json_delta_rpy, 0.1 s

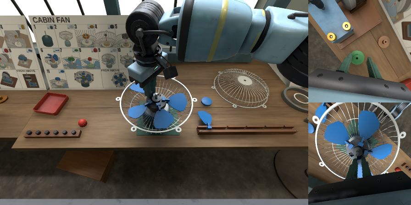R 512 13 926, 0 -1 -100, -78 63 -1, 13. L 487 686 842, 18 17 -97, 69 -72 0, 44. Base. Head 0 52. Camera 203 0 1261, 62 0 -79, 0 -100 0

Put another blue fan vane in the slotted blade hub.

{"right": {"position": {"x": -0.2, "y": -0.1, "z": -2.7}, "grip": 0.00}}
